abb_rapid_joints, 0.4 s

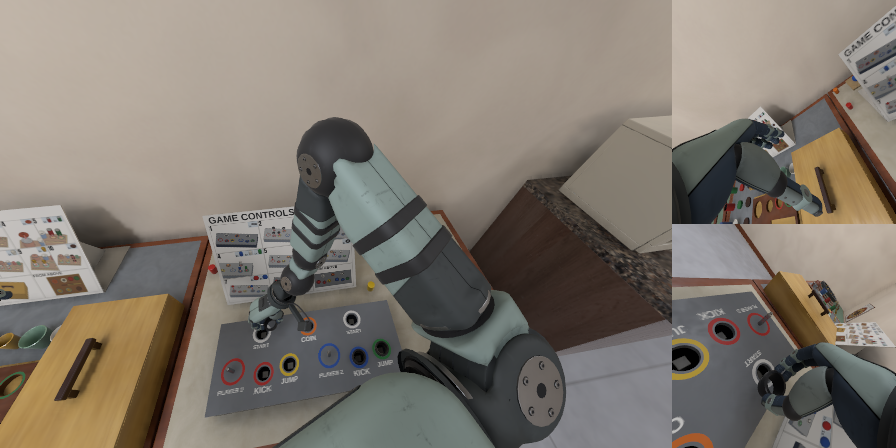R joints 126 -10 16 121 -25 16 -60, 368 19 911, 0 0 -100, 28 96 0, 28, tips 13 19 104, 20 59 105, 5 58 105, -8 36 46. L joints 161 67 55 119 81 -9 -41, 437 332 1196, 1 1 -100, -100 -1 -1, 81, tips 13 10 103, 18 -89 104, 3 -89 105, -11 -90 102. Torso joints 789. Base. Head -30 49. Camera 121 -37 1519, 57 -32 -76, -49 -87 0
T_ROB_R: MoveAbsJ [125.7,-10.2,15.5,121.0,-24.7,15.5,-60.2], vmax, fine, tool0;
T_ROB_R: g_MoveTo 27.8;
T_ROB_R: Set_thumb [12.8,18.6,104.2];
T_ROB_R: Set_index [20.0,59.5,105.3];
T_ROB_R: Set_middle [5.1,58.5,104.8];
T_ROB_R: Set_ring [-8.3,35.9,46.5];
T_ROB_L: MoveAbsJ [160.8,66.7,54.8,118.7,80.7,-8.6,-41.3], vmax, fine, tool0;
T_ROB_L: g_MoveTo 80.6;
T_ROB_L: Set_thumb [12.6,10.3,103.3];
T_ROB_L: Set_index [17.7,-89.0,104.3];
T_ROB_L: Set_middle [3.4,-89.5,105.3];
T_ROB_L: Set_ring [-10.6,-90.1,102.1];
Set_torso [789.3];
Set_base [0.0,0.0,0.0];
Set_head [-29.6,49.2];

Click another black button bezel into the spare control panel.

T_ROB_R: MoveAbsJ [119.4,-9.9,21.2,113.2,-19.5,10.7,-64.3], vmax, fine, tool0;
T_ROB_R: g_MoveTo 13.3;
T_ROB_R: Set_thumb [14.7,38.4,99.3];
T_ROB_R: Set_index [19.1,49.0,103.2];
T_ROB_R: Set_middle [4.9,50.1,102.2];
T_ROB_R: Set_ring [-8.3,35.9,46.4];
T_ROB_L: MoveAbsJ [160.9,66.7,54.9,118.8,80.9,-8.7,-41.1], vmax, fine, tool0;
